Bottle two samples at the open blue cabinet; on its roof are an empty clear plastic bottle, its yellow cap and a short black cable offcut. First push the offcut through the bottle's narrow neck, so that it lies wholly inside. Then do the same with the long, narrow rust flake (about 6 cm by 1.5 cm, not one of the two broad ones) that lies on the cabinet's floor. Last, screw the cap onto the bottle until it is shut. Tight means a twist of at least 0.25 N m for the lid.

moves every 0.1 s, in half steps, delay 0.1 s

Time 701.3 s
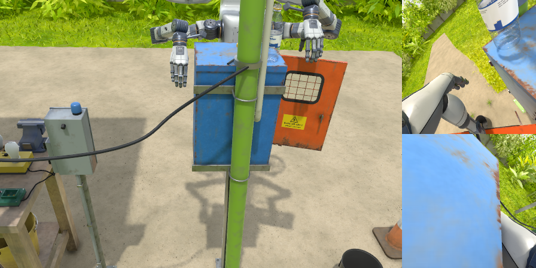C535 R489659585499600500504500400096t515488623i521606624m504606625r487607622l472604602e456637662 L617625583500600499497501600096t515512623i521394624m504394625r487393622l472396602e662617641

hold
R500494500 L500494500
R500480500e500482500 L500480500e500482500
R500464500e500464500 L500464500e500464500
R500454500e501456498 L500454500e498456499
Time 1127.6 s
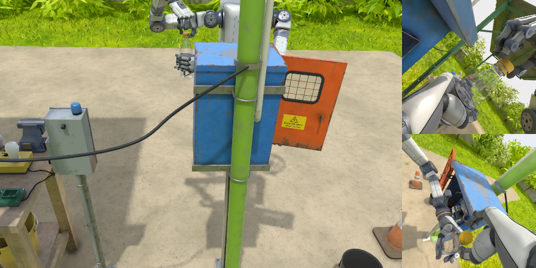C535 R492621623500600501588500453047t515516624i524578625m506577625r490541566l478539559e454621674 L484649627415496553552511585019t515477623i521437624m503451624r488443621l473412609e603663632

R499500502496390502500e510402497
R500500503496398502500
R503502500497436500500
R501500498498478499500
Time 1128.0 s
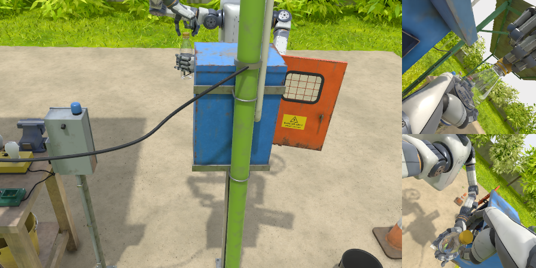C535 R492621624500600500598500521047t515516624i524578625m506577625r490541566l478539559e457603672 L484649627415496553552511585019t515477623i521437624m503451624r488443621l473412609e603663632

R499500502500496500500
hold
Rt500505500i500495500m500496500
hold
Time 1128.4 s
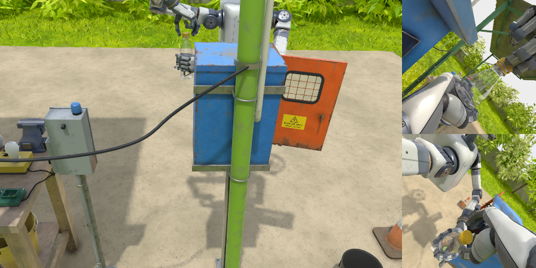C535 R492621624500600500598500521046t515516624i524577625m506577625r490541566l478539559e457603672 L484649627415496553552511585019t515477623i521437624m503451624r488443621l473412609e603663632

Rm500496500
Rt500503500i500496500m500496500
Ri500496500m500496500
Rt500503500m500496500
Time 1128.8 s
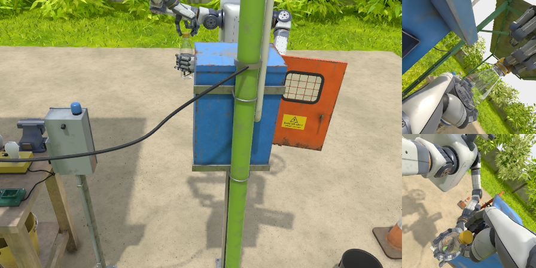C535 R492621624500600500598500521035t515521624i524571625m506571625r490541566l478539559e457603672 L484649627415496553552511585019t515477623i521437624m503451624r488443621l473412609e603663632

Ri500496500m500496500
Rt500503500i500496500m500496500
Rt500503500i500496500m500496500
Rt500498500i500496500m500496500
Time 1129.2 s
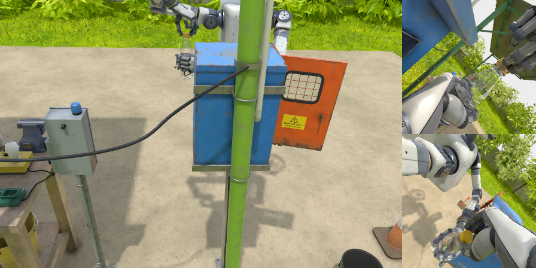C535 R492621624500600500598500521028t515523624i524566625m506566625r490541566l478539559e457603672 L484649627415496553552511585019t515477623i521437624m503451624r488443621l473412609e603663632

Ri500496500m500498500
Ri500496500m500501500
Ri500496500
Rt500506499i500498499m500497499
Rt501515498i499495498m500492498r500500498l501500498
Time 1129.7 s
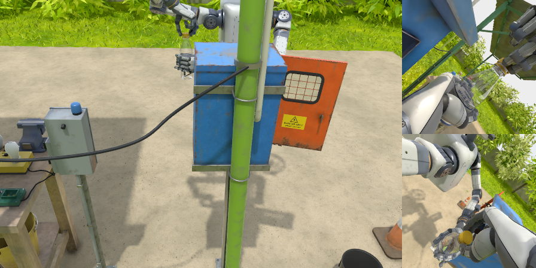C535 R492621624500600500598500521029t515521624i524563625m506567625r490541566l478539559e457603672 L484649627415496553552510585019t516477623i521437624m503451624r488443621l473412609e603663632

Rt501517497i499494498m500491497r500500497
Rt501516496i498492497l501501497
Rt501519495i498490497m499490496r500500497
Rt501522493i498489496m499489495r500500497l500500498
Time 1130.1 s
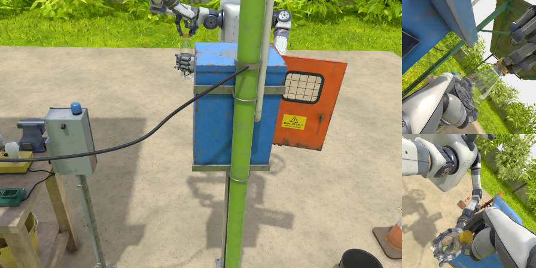C535 R492621624500600500598500521024t515524624i523562625m506564625r490541562l479540556e457603672 L484649627415496553552511585019t516477623i521437624m503451624r488443621l473412609e603663632

Rt501522494l500500498
Rt502523493i498488496m500487495r500500497l500500498
R500500500500508500500l500501498
R498500499500544500500
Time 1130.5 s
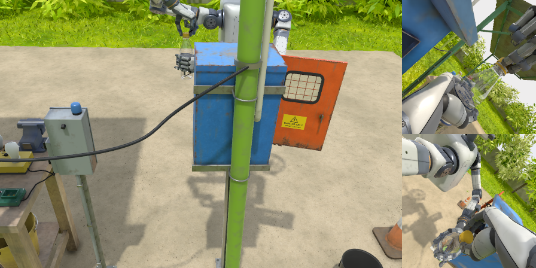C535 R492621624500600500599500515023t515525624i523562625m506564625r490540559l479541553e456603672 L484649627415496553552510585019t516477623i521437624m503451624r488443621l473412609e603662632

R500500497501584498500r500501498l500501498
R501500498501602498500
R501500498501606498500t502525492i498488496m499487495r499501498l500501498
R501500498502608497500t502528491i498486496m499485494
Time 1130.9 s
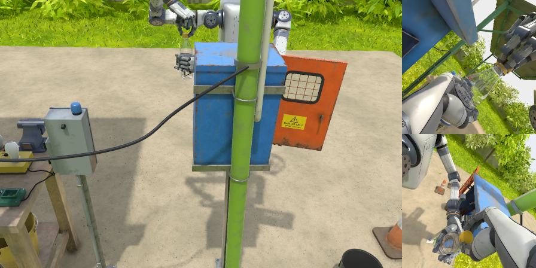C535 R492622623500600499587500451023t515525624i523562625m506564625r490541557l478541552e454622674 L484649627415496553552510584019t516477623i521437624m503451624r488443621l473412609e603662632

R500500497502606497500t503532489i498485495m499484493r499501499
R500500497502606497500t503533488i498484494m499483492
R500500497502600497500r500502499
R498500499501562498500m500483492
